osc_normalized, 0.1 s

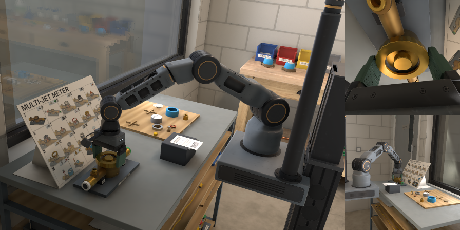R 531 340 74, 0 0 -100, 99 -10 0, 89. Base. Camera -25 1240 694, 32 -87 -38, -92 -39 10

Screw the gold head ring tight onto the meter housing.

[0.000, 0.000, 0.000, 0.000, 0.000, -0.318, -0.79, 0.000, 0.000, 0.000]
